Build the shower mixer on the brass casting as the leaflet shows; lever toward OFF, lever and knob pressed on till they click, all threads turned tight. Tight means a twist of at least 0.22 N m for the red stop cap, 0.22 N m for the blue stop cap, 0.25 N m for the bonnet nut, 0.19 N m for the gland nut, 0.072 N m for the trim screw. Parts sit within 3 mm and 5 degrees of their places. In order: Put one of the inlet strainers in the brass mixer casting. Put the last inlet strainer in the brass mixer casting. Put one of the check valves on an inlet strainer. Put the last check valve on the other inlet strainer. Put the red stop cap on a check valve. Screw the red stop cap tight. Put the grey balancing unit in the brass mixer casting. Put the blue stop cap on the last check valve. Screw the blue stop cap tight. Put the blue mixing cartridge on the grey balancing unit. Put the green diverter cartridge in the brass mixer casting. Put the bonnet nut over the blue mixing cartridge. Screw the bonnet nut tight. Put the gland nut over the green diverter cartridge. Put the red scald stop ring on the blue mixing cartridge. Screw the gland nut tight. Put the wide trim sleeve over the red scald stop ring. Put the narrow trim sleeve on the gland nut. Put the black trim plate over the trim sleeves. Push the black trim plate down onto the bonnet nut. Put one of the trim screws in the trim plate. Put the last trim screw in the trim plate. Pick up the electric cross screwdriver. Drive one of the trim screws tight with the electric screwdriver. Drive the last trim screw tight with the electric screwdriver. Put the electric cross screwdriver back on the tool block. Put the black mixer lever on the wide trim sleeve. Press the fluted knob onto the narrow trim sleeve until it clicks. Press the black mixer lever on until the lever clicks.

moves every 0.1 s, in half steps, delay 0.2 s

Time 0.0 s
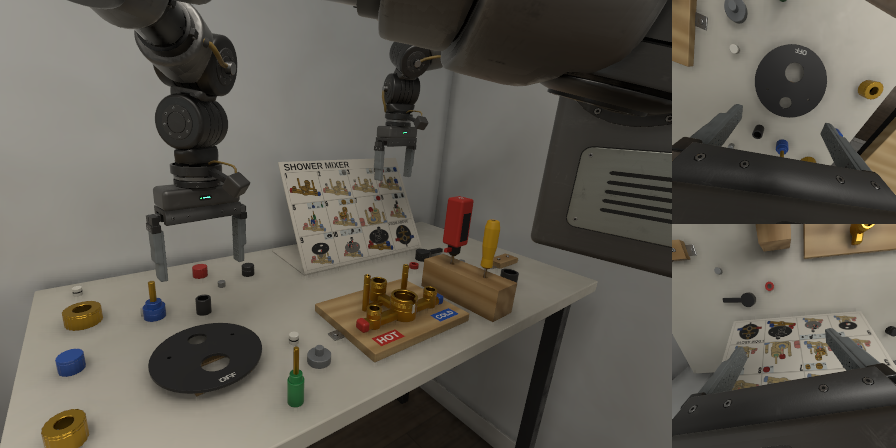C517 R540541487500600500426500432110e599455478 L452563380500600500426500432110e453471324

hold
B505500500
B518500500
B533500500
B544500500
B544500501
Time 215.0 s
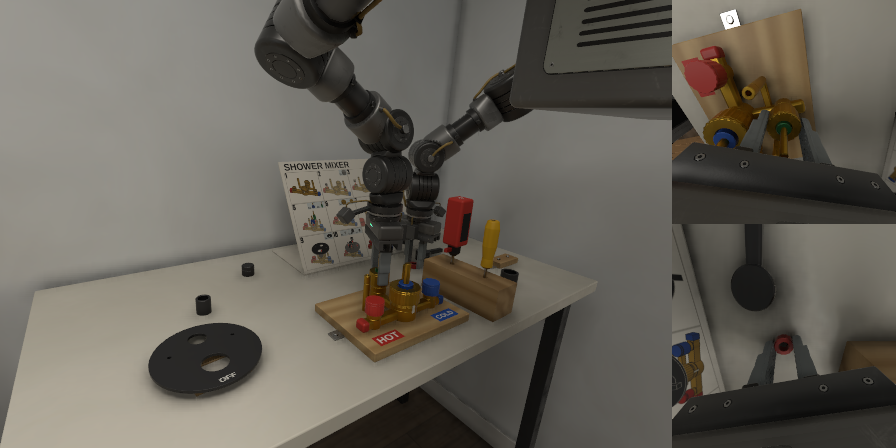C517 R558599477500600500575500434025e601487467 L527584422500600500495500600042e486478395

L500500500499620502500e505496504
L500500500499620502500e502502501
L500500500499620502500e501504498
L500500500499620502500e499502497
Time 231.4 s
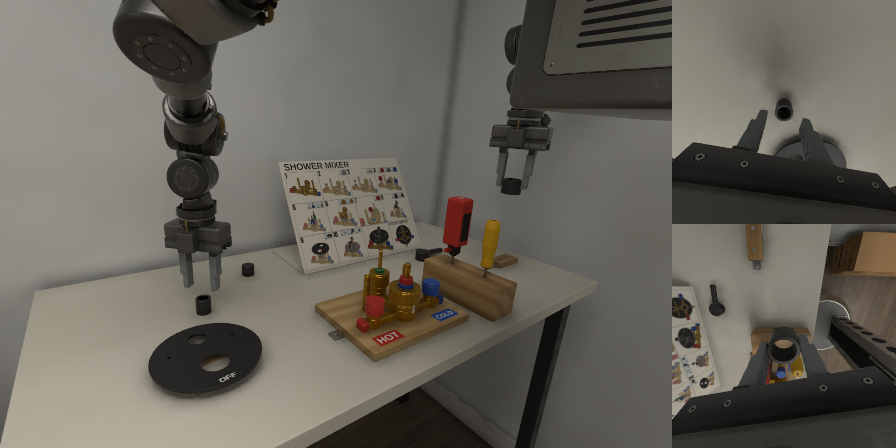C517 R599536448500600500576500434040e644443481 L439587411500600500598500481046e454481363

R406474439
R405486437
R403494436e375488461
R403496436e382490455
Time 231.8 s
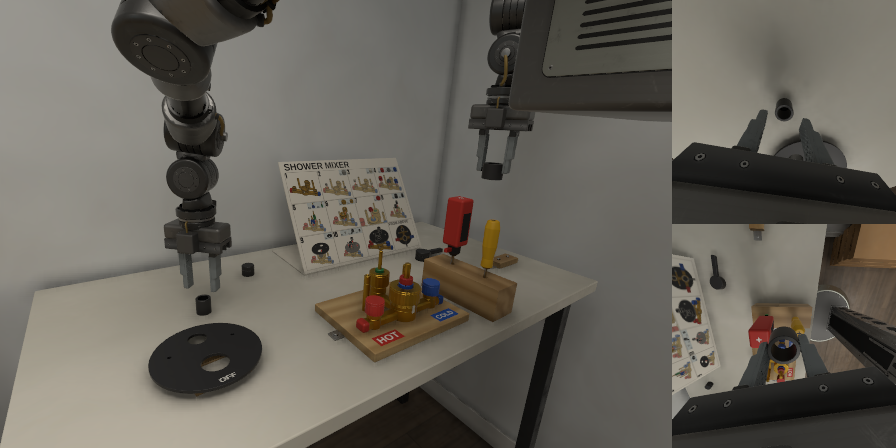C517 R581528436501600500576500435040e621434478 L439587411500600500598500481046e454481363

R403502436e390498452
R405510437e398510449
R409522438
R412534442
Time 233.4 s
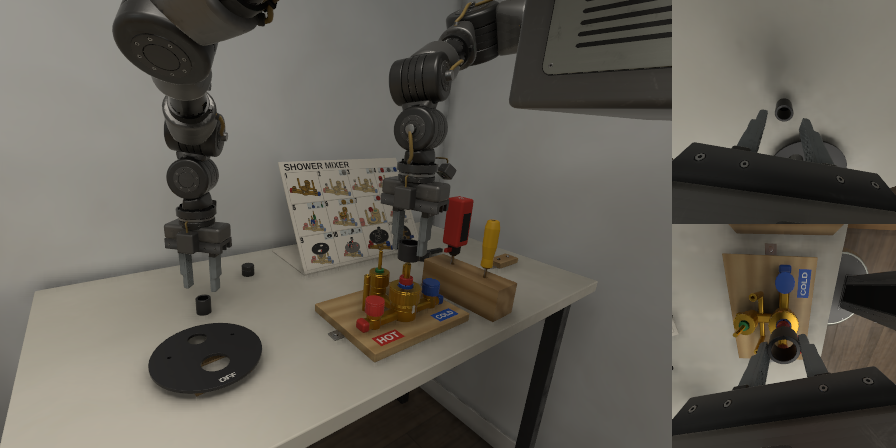C517 R537562407501600500576499435040e568462449 L439587411500600500598500481046e454481363

R502498501
R502500501 L500502500
R502512501 L502512501
R500524500 L503524499
R501536498 L503536499
R501542498 L500540500
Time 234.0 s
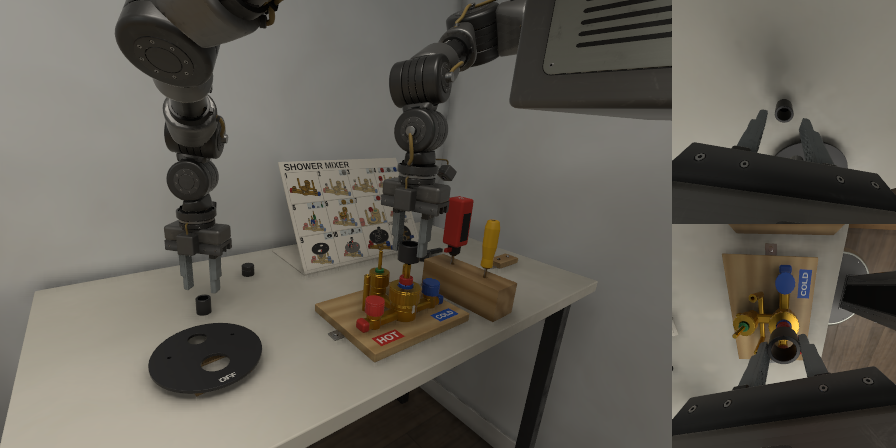C517 R537564407500600500576499435040e568462449 L439588411500600500598500481046e454481364

R502542501 L499534502
R502534501 L500524500500500500480
R500524500e508530501 L500512500
R500518500e506524500
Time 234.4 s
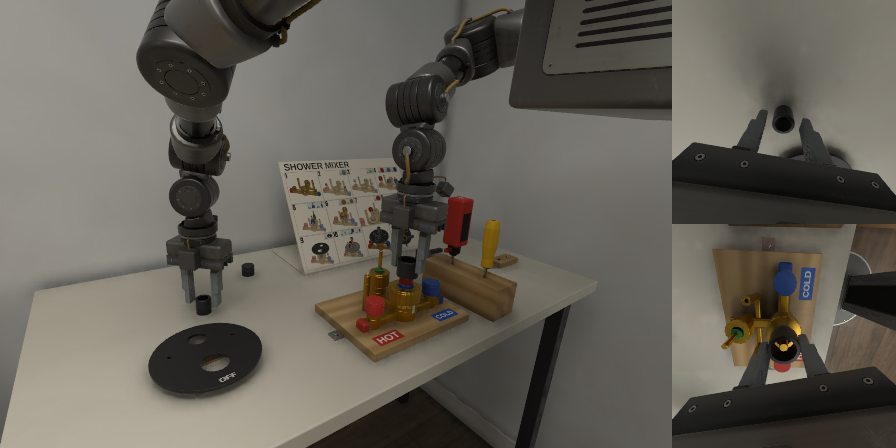C517 R537572407501600500576499435040e568469448 L439595411501600500598499481046e458487366

R500514500e503512499
R500512500
L500500500500500500497
hold
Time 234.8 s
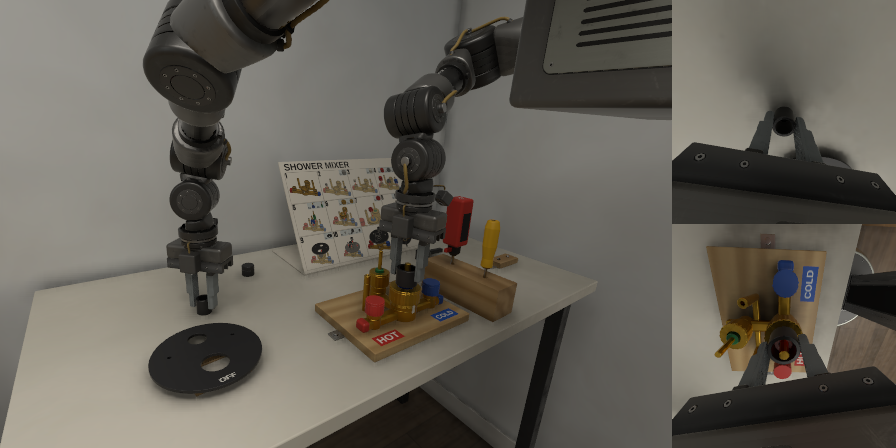C517 R537575407500600500576499435040e569473448 L439597411501600500598499481028e459488367

hold
R502500501500500500510
hold
hold
hold
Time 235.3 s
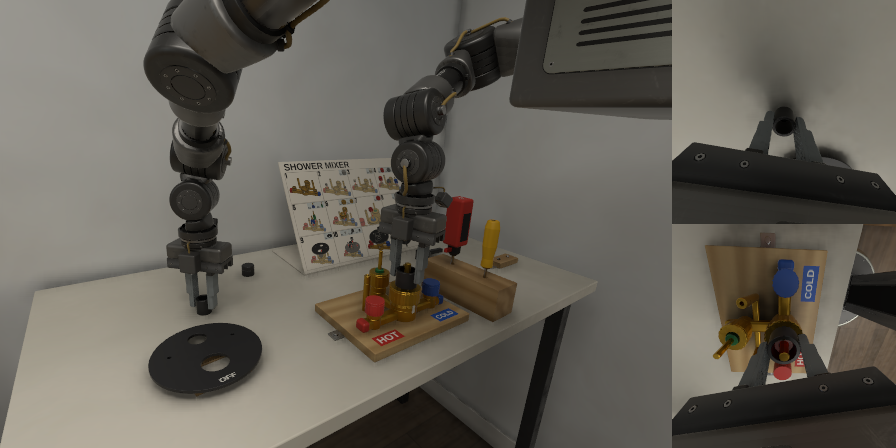C517 R537576407501600500576499435044e569474447 L439597411501600500598499481028e460488367

R500496500 L500496500
R500484500 L506480500
R504468502500502500495 L518460503
R520450510500504500500 L552446506
R541440521500506500488 L585444509
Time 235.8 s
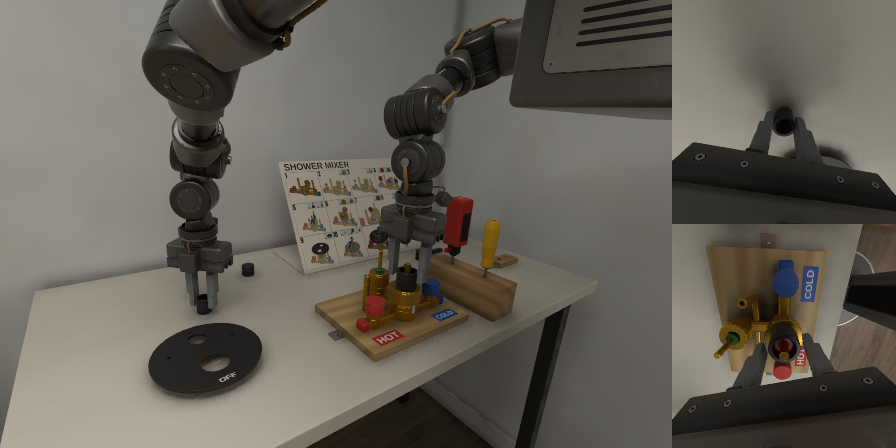C517 R537575407501600500576499435050e569473448 L439596411501600500598499481028e459487366

R564448540500510500500 L608446512
R580462548500512500493 L612450516
R586474553500512500500e569470563 L614454517
R582476552500512500495 L614456517
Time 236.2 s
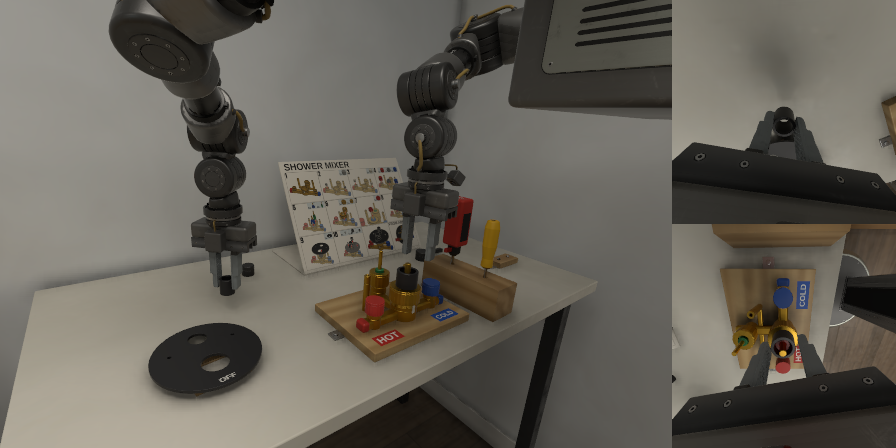C517 R544564411500600500573500432038e574465455 L453585412500600500598500481028e453480363

R573478543500512500500 L611456514
R561480536500510500500 L614454513
R544486525500506500500 L611454514
R527492518501504498500 L615456515
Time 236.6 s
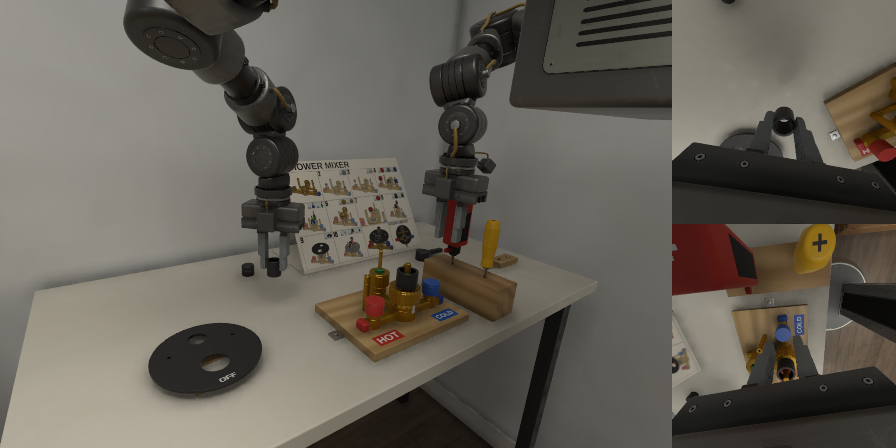C517 R560559421500600500567500425026e588460466 L476576416500600500598500481028e455476367

R511496509 L615456515e546470562
R503500503498502499497 L613456515e552460567
R501500498500500500497 L610454516e561452571
R501500498500500500500 L611458514e568452570
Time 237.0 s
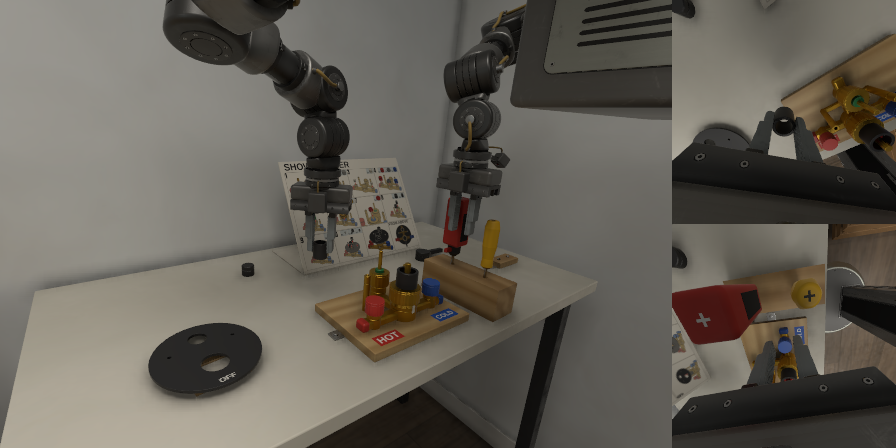C517 R567557425500600500564500423026e594459470 L499567419500600500598500481028e462473377

L603472513e570468562
L585490509e560496544
L554512505
L519524501
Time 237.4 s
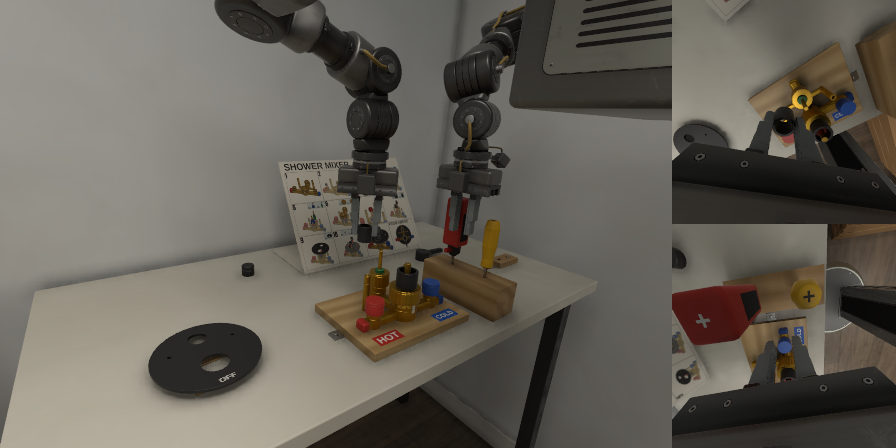C517 R567557425500600500564500423023e595459470 L520559422500600500598500481028e475464391

L498520499
hold
L500500500
hold
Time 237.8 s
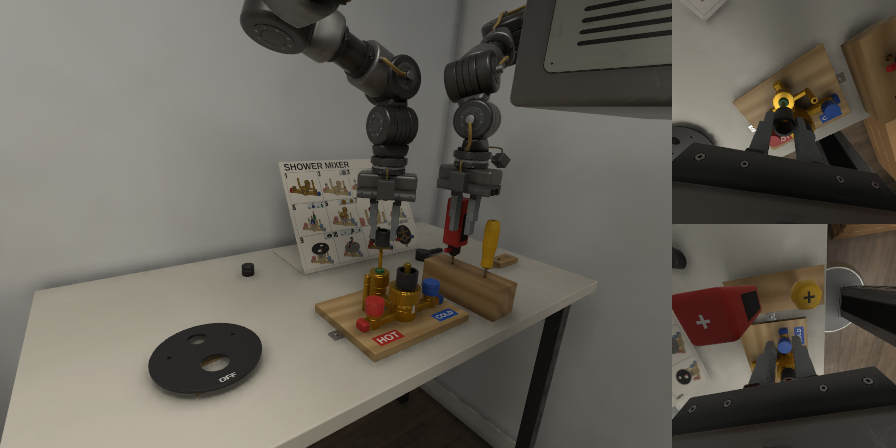C517 R567557425500600500564500423023e595459470 L527562423500600500598500481028e480467394

hold
hold
L500512500
L501526498
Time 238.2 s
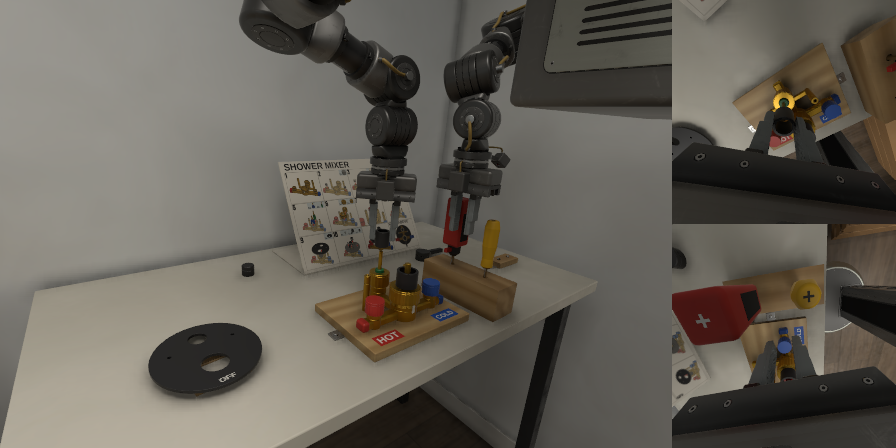C517 R567557425500600500564500423023e595459470 L527562423500600500598500481028e480468394

R500500500 L501540498
L500544500
L500542500
L501534498
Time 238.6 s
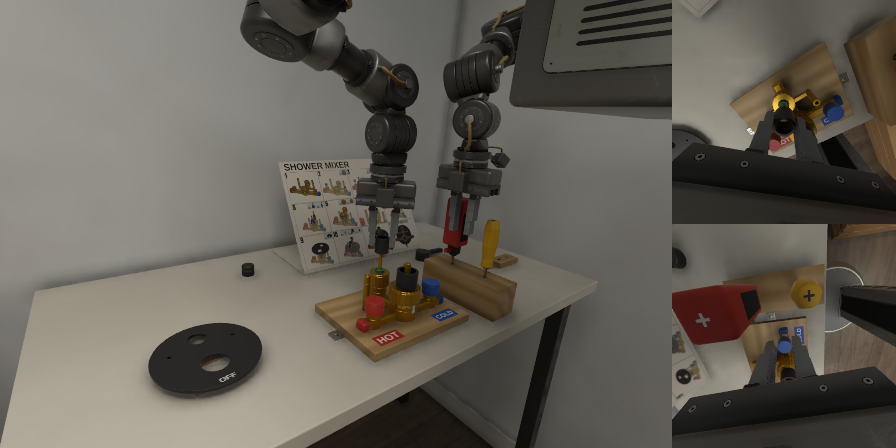C517 R567557425500600500564500423023e595459470 L527566422501600500598499481028e481471393

L501524498
L500516500
L500512500
L500512500
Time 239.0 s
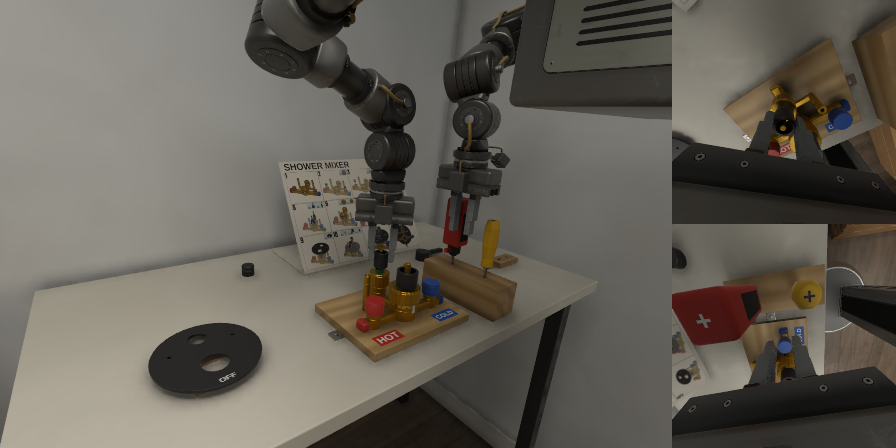C517 R567557425500600500564500423023e595459470 L527574422501600500598499481028e482476393

hold
hold
hold
hold
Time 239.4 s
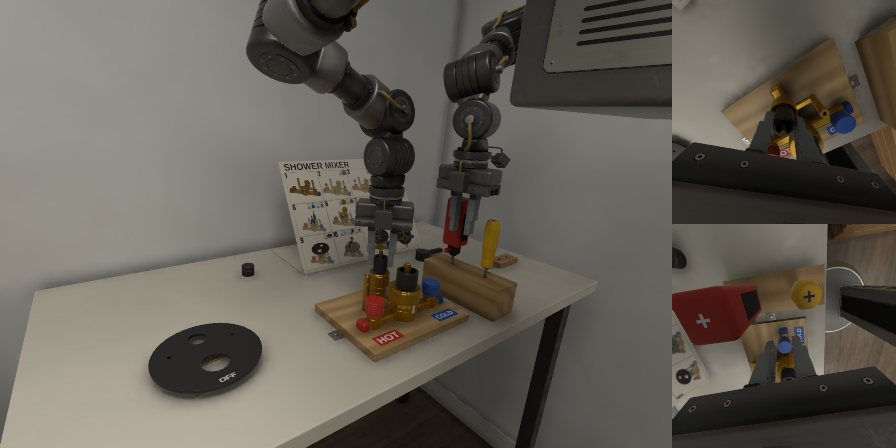C517 R567557425500600500564500423023e595459470 L527576422501600500598499481028e482477393

hold
hold
L499500497
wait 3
L500500500500500500510
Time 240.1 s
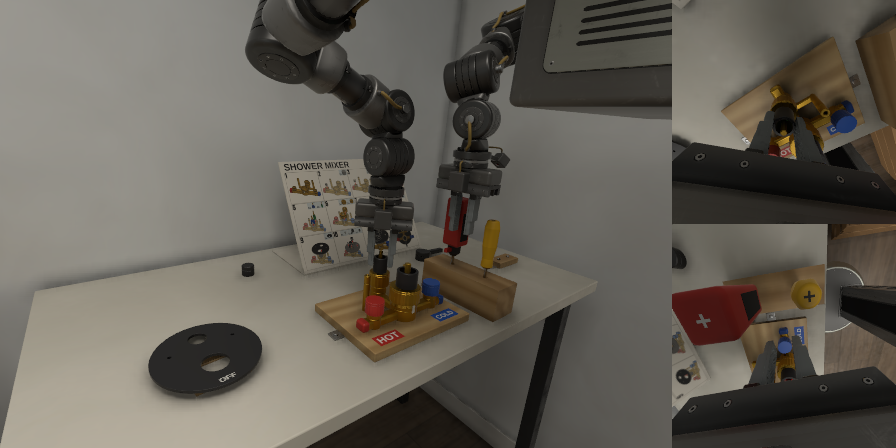C517 R567557425500600500564500423023e595459470 L527576422501600500598499481028e482477393

hold
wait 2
L500496500
L500480500
L495462496
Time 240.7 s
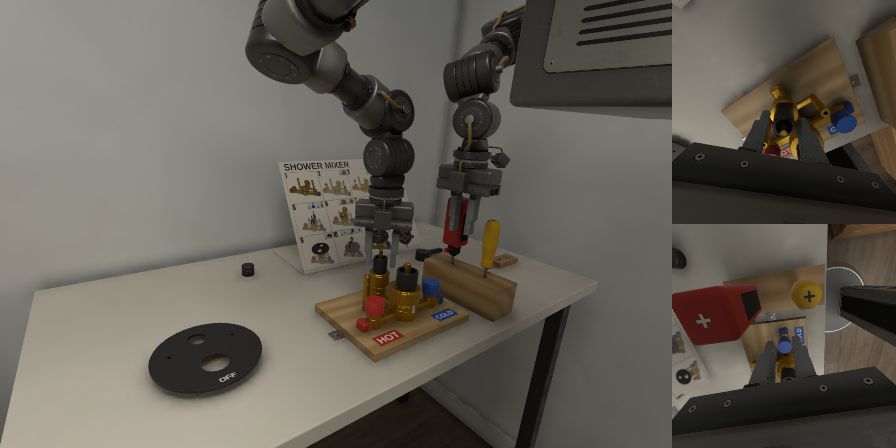C517 R567557425500600500564500423023e595459470 L527576422501600500598499481038e482477393

L472460473500508500500
L444472446500518500504
L423496425500524500500
L416512420500524500505
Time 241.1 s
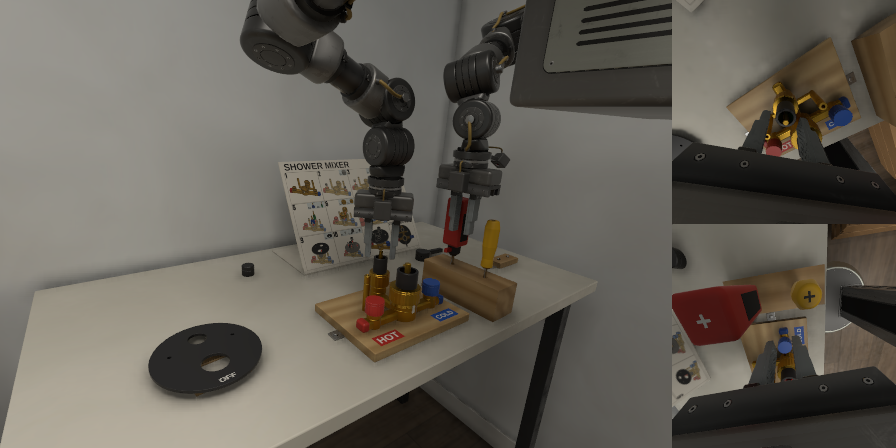C517 R567558425500600500564500423023e595459470 L525570421501600500598500479038e479473392

L415522417500526500500
L417522418500526500500e428498422
L419522419500526500500
L418520420500526500504
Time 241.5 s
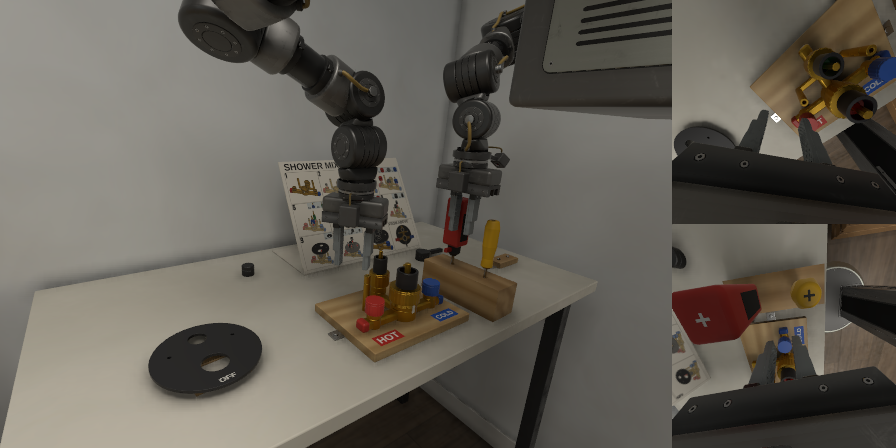C517 R566557425500600500564500423023e595459470 L509571405500600500593500463043e463472378

L419522419498526499500
L417522418498526499500
L415522417499526502500
L416522420501526503504
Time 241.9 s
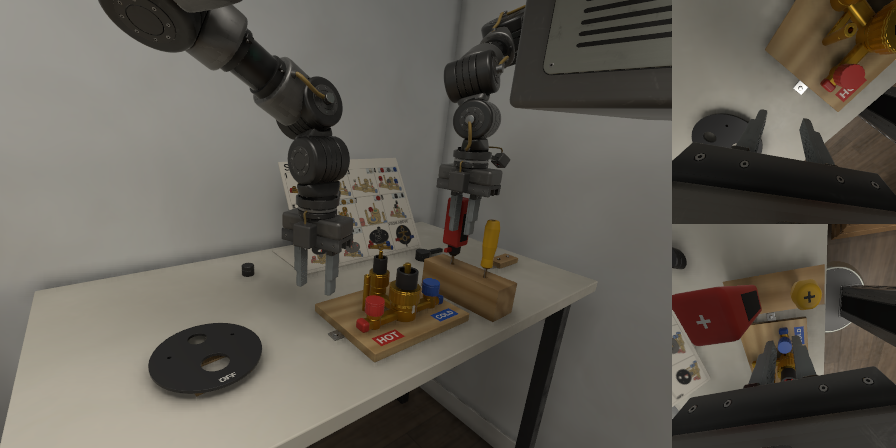C517 R567557425500600500564500423023e595459470 L493576389501600500585500447047e450472361

L419522419500526500500
L418524420500524500500e470504384
L427532431500522500500e481508401
L441540443500518500500e491512429
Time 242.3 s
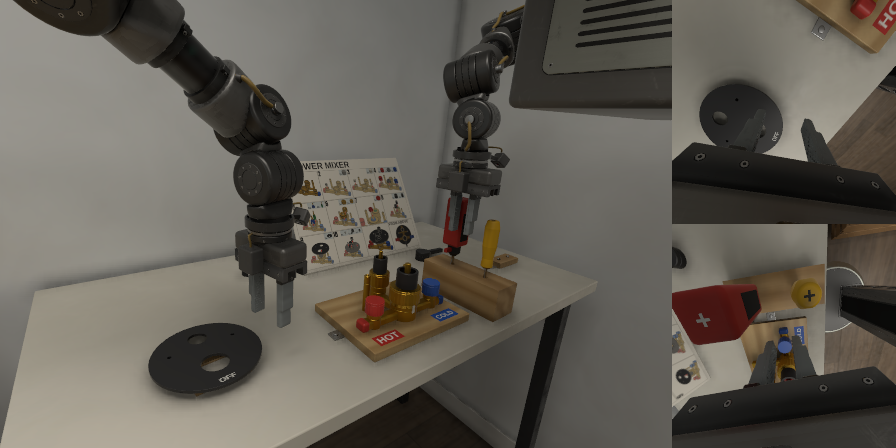C517 R567557425500600500564500423023e595459470 L476580373500600500574500433051e441472339

L467538469500512500500e499518465
L488532488e502516490
L500518500e503510503
L502506501e501504503
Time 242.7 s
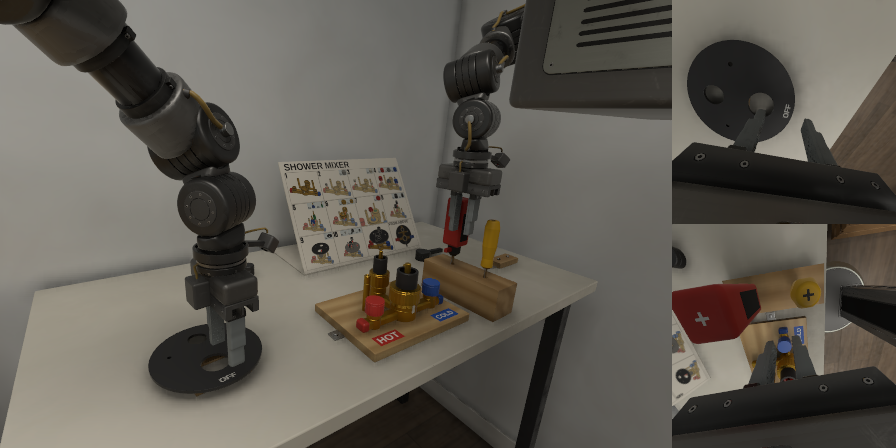C517 R566557425500600500564500423023e595459470 L464587361500600500565500424051e439474324

hold
hold
hold
L499516502
